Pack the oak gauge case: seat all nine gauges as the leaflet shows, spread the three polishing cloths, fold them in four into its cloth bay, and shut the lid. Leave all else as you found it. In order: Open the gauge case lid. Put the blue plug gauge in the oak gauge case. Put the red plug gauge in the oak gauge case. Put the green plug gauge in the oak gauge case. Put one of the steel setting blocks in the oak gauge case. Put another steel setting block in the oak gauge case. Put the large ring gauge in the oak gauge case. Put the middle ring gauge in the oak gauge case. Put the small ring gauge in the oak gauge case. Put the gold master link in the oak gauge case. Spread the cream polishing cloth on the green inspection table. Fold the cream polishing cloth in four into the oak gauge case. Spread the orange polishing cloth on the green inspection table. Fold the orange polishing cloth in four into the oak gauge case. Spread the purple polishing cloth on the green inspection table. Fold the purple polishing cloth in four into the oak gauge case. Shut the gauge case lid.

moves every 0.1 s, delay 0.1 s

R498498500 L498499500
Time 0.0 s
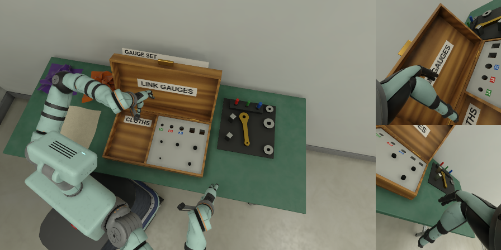C569 R519741260500600500557500582081t513490603i518589604m503590605e489722173 L451720357500600500443500418081t513510603i518411604m503410605e371693369

L495500500500501499500
L489501501500503499500
L480503503501506499500
L473505505501508498500
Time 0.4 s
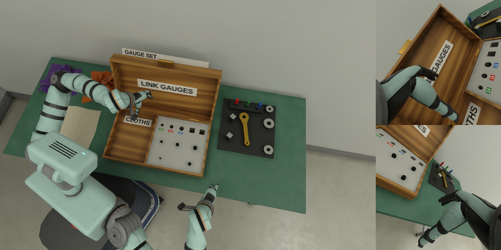C569 R519741260500600500557500582081t513490603i518589604m503590605e489722173 L448721357501600500441501420081t513510603i518411604m503410605e369694370

L467507506501510497500
L460509507502512497500
R499498499 L456510508502513497500e450527511
L455511508501513497500e445530507
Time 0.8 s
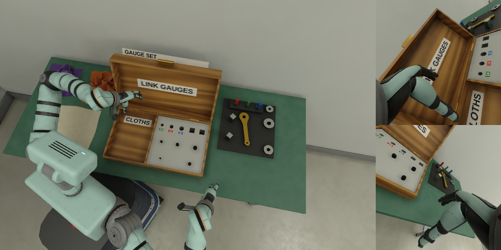C569 R518741260500600500557500582081t513490603i518589604m503590605e489722173 L433725360506600503428506431081t513510603i518411604m503410605e352701376

L455511509501513498500
L455511509502514498500
L456511508502514497500
L456511508501513497500
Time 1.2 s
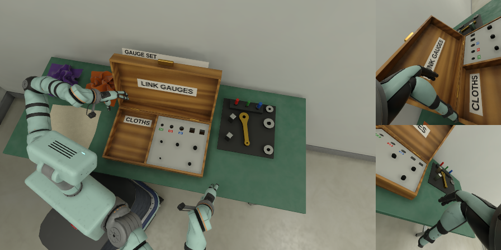C569 R518741260500600500557500582081t513490603i518589604m503590605e489722173 L414731364512599504416512447081t513510603i518411604m503410605e326713376

L462509508501511498500
L471506506501509498500e458498473
L477505504500507499500e465488472
L478505503499506499500e467459458
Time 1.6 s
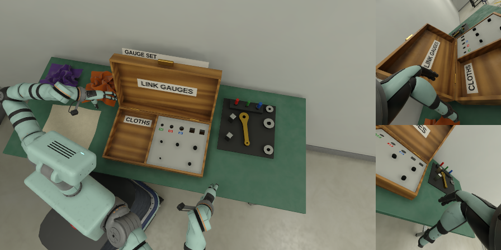C569 R518741260500600500557500582081t513490603i518589604m503590605e489722173 L399735367516599504409517461081t513510603i518411604m503410605e301715364

L478506502500508500500e477424439
L472506504502509499500e487431438
L466506508502509497500
L460507510502510496500
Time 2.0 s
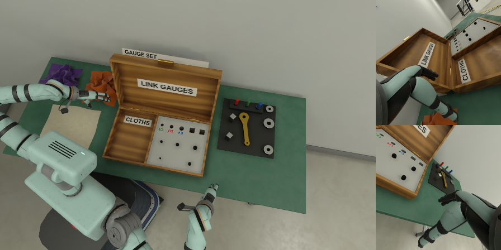C569 R518741260500600500557500582081t513490603i518589604m503590605e489722173 L389738368518598503405518473081t513510603i518411604m503410605e291689341

L457511510502513496500
L460510508501513497500e481520484
L467508505501511498500e485521490
L475506503501508499500e490516494
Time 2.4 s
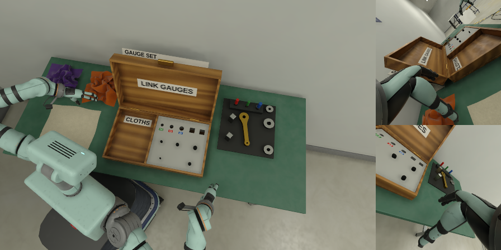C569 R518741260500600500557500582081t513490603i518589604m503590605e489722174 L372742373525597502404525490081t513510603i518411604m503410605e282693329

R500499499 L482504502500506500500e493513498
L490502501500504501500e497509501
hold
hold
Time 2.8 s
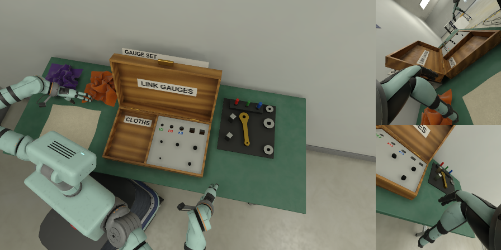C569 R518741260500600500557500582081t513490603i518589604m503590605e489722174 L365744374526597501404526497081t513510603i518411604m503410605e279699326

hold
L499499498
hold
hold
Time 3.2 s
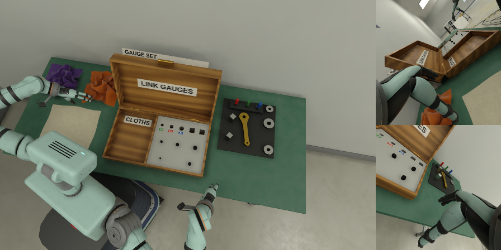C569 R518741260500600500557500582081t513490603i518589604m503590605e489722174 L365744374526597501403526497081t513510603i518411604m503410605e279699326

L499498498
hold
hold
hold
B501497502
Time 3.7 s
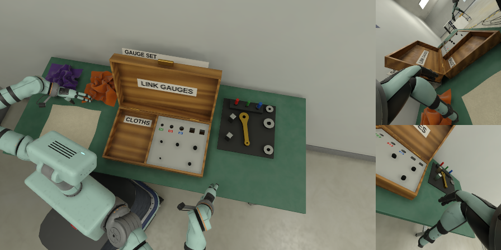C569 R518741260500600500557500582081t513490603i518589604m503590605e489722174 L365744373526597501403526497081t513510603i518411604m503410605e279699326

B503489506
B505479511
B507470516
B509462520
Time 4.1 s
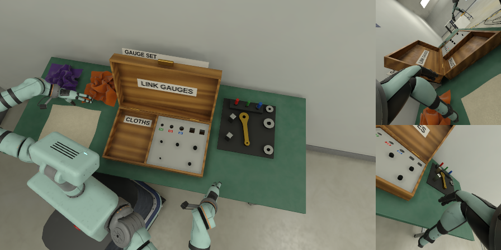C569 R523740262500600499555500584081t513490603i518589604m503590605e495722174 L367744371526597501404526495081t513510603i518411604m503410605e282699322

B511454524
L500498499 B513447528
B515442531
B516439533
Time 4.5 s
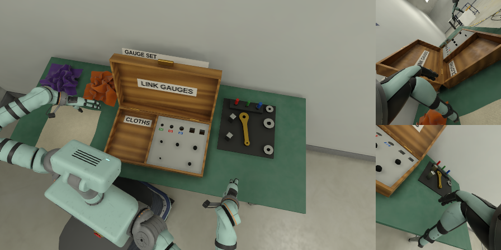C569 R543741265500600500548500588081t513490603i518589604m503590605e519722176 L379744362526597503404526487081t513510603i518411604m503410605e296699308

B517437534
B517435535
B517436535
B516438533
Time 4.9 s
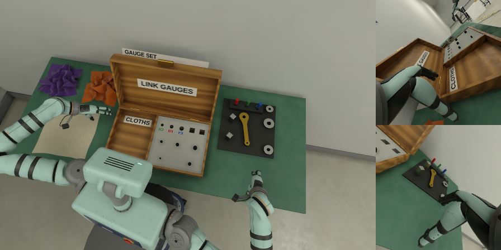C569 R568741274500600500538500592081t513490603i518589604m503590605e554722182 L395744352525597506406526477081t513510603i518411604m503410605e317699290

B515442531
B514447528
B512453525
B510461521
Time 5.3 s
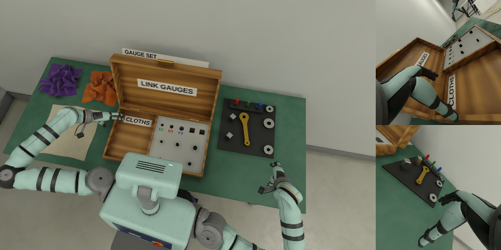C569 R590741282500600500530500595081t513490603i518589604m503590605e584722190 L410744345524597508408525469081t513510603i518411604m503410605e339699275

B508469517
B505478512
B502488506
hold
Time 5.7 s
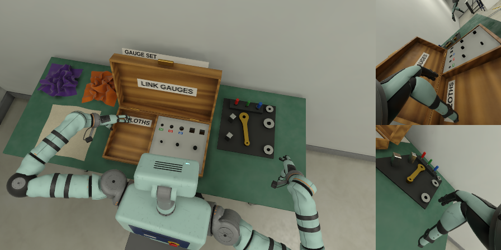C569 R600741288500600500525501597081t513490603i518589604m503590605e601722196 L418744342524597509410525464081t513510603i518411604m503410605e351699268

hold
hold
hold
hold
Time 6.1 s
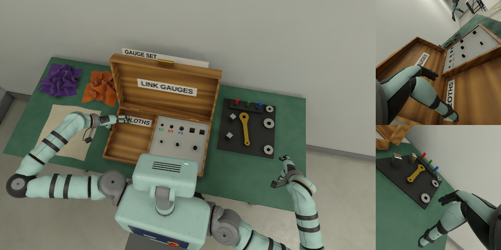C569 R599741288500600500525500597081t513490603i518589604m503590605e602722196 L417744342524597509410526464081t513510603i518411604m503410605e352699267

hold
hold
hold
hold
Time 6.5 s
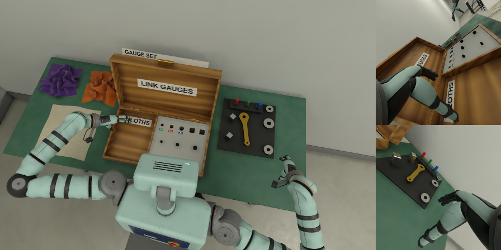C569 R600741288500600500525500597081t513490603i518589604m503590605e602722196 L417744341524597509410526464081t513510603i518411604m503410605e352699267

hold
Re502505503
Re505517508
Re506523511
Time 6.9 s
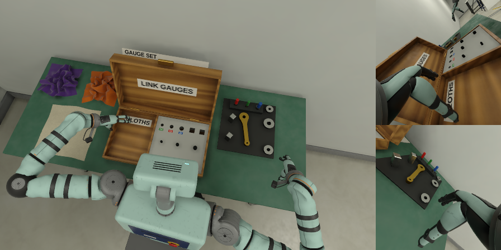C569 R599741288500600500525500597081t513490603i518589604m503590605e602723197 L417744342524597509410526464081t513510603i518411604m503410605e352699267

Re507526514
Re506528517
Re505524517
Re504524518
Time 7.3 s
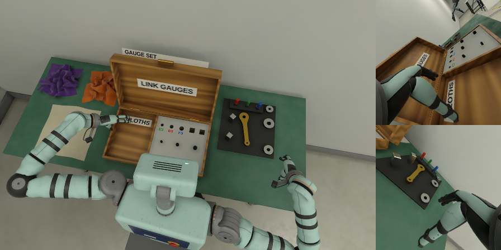C569 R600741288500600500525500597081t513490603i518589604m503590605e605734203 L417744342524597509410526464081t513510603i518411604m503410605e352699267

Re504525521
Re503524522
R498497503500500501500e503513519
R495495508500501503500e504498513
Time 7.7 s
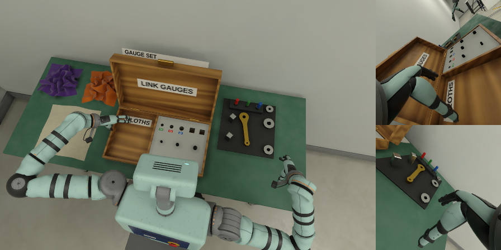C569 R599741288500600500525500597081t513490603i518589604m503590605e606745211 L417744342524597509410526464081t513510603i518411604m503410605e352699267

R491494513499501506500e507489512
R487491519500501509500e508483514
R484489527500501511500e508476518
R481487533500502513500e508472520
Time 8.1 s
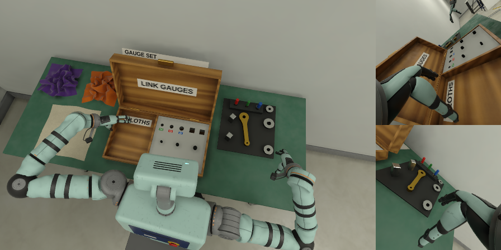C569 R595738296489599499526504596081t513490603i518589604m503590605e609741217 L417744341524597509410525464081t513510603i518411604m503410605e352699267

R479486535500502514500e506468524
R479486536500502515500
R479486537501503515500e502467521
R478487537501502515500e499466523
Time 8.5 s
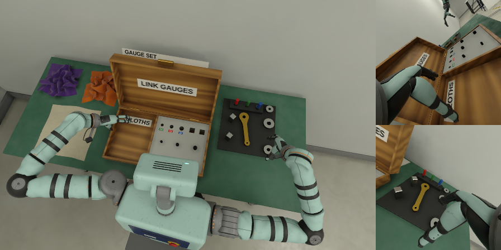C569 R585733312468595497528512595081t513490603i518589604m503590605e611726227 L417744342524597509410526464081t513510603i518411604m503410605e352699267

R479486535501502515500e497466521
R482486533502503514500e499485527
R482486533502503514500
R479488535501502515500
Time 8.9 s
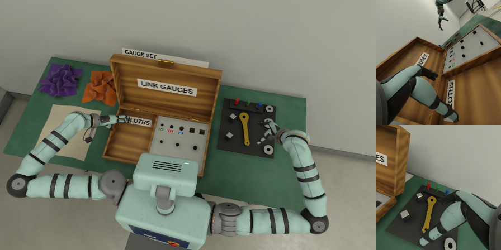C569 R576727327449586498528518594081t513490603i518589604m503590605e611713237 L417744342524597509410526464081t513510603i518411604m503410605e352699267

R478488537501502515500
R477487538501503515500
R476486537500503515500
R477486536500502515500
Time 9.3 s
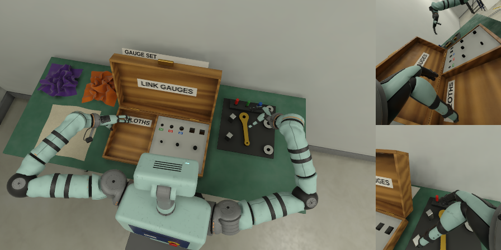C569 R566722344431573500526525593081t513490603i518589604m503590605e610721257 L417744342524597509410525464081t513510603i518411604m503410605e352699267

R477487536501502515500
R477488537501503515500
R477488537500503515500
R477487536500503516500
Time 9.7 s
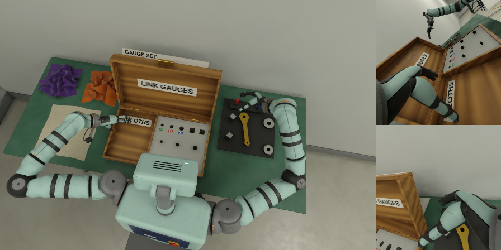C569 R556716360417555501523532592081t513490603i518589604m503590605e604724274 L417744342524597509410526464081t513510603i518411604m503410605e352699267

R478488534501503515500
R481489529501503512500
R485491523501502510500
R489494517501502508500
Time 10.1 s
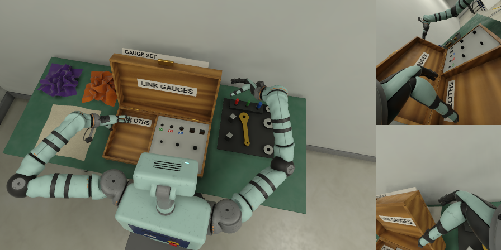C569 R547711375408538504519537591081t513490603i518589604m503590605e595725288 L417744342524597509410526464081t513510603i518411604m503410605e352699267

R493495511500501505500
R497497504500501503500
hold
hold
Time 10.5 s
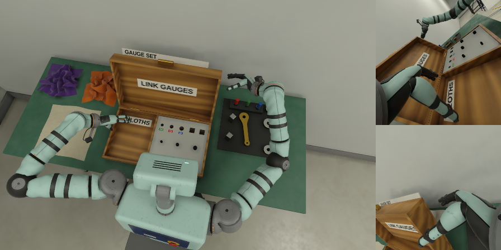C569 R544710379405532505517538591081t513490603i518589604m503590605e591726292 L417744342524597509410526464081t513510603i518411604m503410605e352699267

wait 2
R500498499
R500497498
hold
R501498498
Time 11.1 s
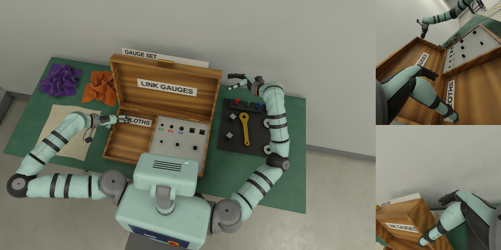C569 R544709379405532505518538591081t513490603i518589604m503590605e592726292 L417744342524597509410526464081t513510603i518411604m503410605e352699267

hold
hold
R496500499t500501501i500499501m500498500
R491502499t500505501i500495501m500495500
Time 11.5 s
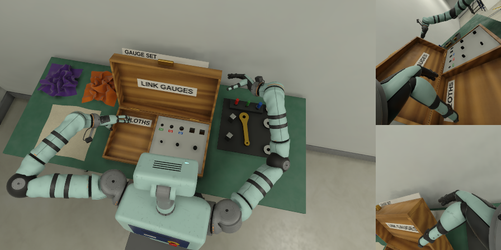C569 R544709379405532505518538591081t513490603i518589604m503590605e592726292 L417744342524597509410526464081t513510603i518411604m503410605e352699267

R487503500t500504501i500495501
R483504501t500506501i500499500m500499500
R482505501t500511502i500497500m500498500
R482505500t500501500i500503499m500499500
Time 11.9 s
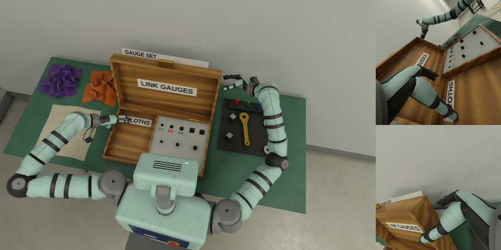C569 R539711380405532505518538591077t513494604i518581607m503585605e591727293 L417744342524597509410526464081t513510603i518411604m503410605e352699267

R486504500t500505501i500502499m500497500
R490502500t500495499i500505498m500499500
R495500499
hold
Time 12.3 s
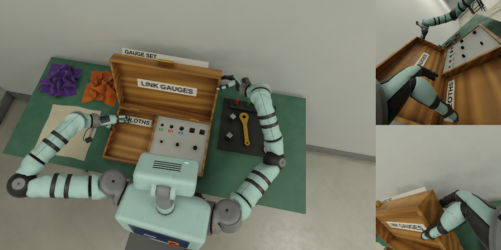C569 R532714380405532505518538591070t513499605i517579607m503584605e589729294 L417744342524597509410526464081t513510603i518411604m503410605e352699267

hold
Rt500503500i500505498m500497500
Rt500505500i500503498m500495500
Rt500505500m500495500
Rt500504500m500495500
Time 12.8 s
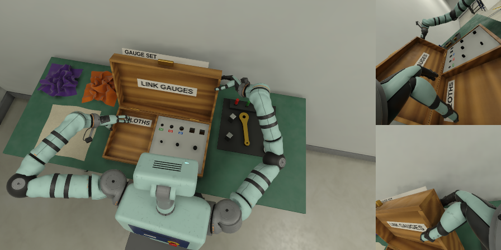C569 R532714380405532505518538591071t513498605i517580607m504581605e589729294 L417744342524597509410526464081t513510603i518411604m503410605e352699267

Rt500505500m500495500
Rt500505500i501503498m500495500
Rt500505500i501508498m500495500
Rt500504500m500495500
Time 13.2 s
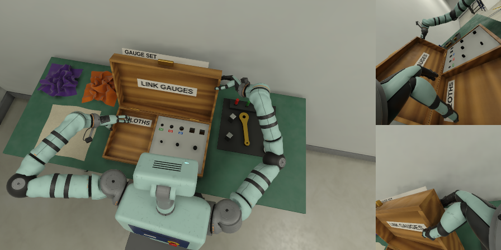C569 R532714380405532505518538591062t513503605i517579607m504575605e589729294 L417744342524597509410526464081t513510603i518411604m503410605e352699267

Rt500499500m500495500
Rt500501500i500502499m500499500
Rt500509500i500495502m500498500
Rt501518499i499490503m500496500
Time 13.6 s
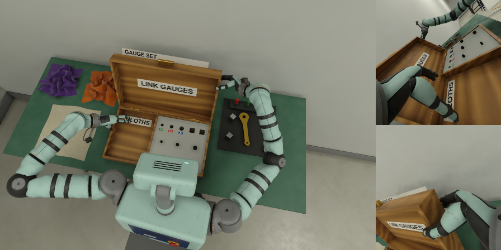C569 R532714380405532505518538591063t513504605i518587605m504572605e589729294 L417744342524597509410526464081t513510603i518411604m503410605e352699267

Rt501522498i499487503m500493499
R501499499499500500500
R501500500t501519497i500492501m500489498
Ri500494500
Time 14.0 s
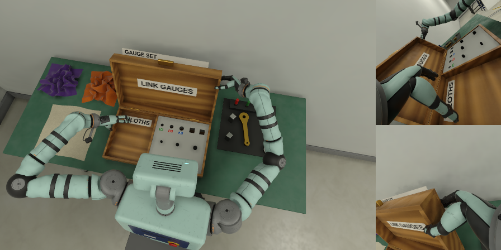C569 R532714380405532505518538591054t513509605i517577607m504573605e589729294 L417744341524597509410526464081t513510603i518411604m503410605e352699267

Rt501520497
R501499499i500498500
R501498497502500500500
R500496493504500499500
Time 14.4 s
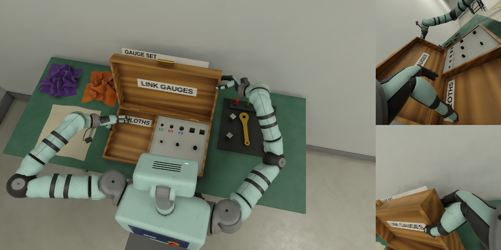C569 R532714380405532505518538591052t513509604i517574607m504573605e589728294 L417744341524597509410526464081t513510603i518411604m503410605e352699267

R499493488506500499500
R498490483508499499500t499516498i500494501m500486498
R497488477510499498500
R496487473512500498500
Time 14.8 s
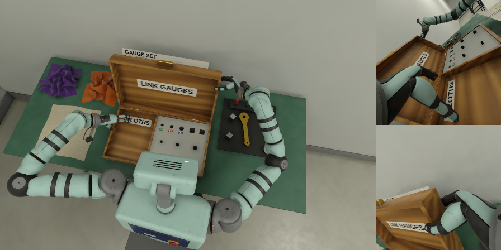C569 R531712377406533508519530594052t514512604i517579607m503575605e592730291 L417744342524597509410526464081t513510603i518411604m503410605e352699267

R496488471513500498500e510511486
R496490472513499498500
R496492473512499498500
R496494472512499498500
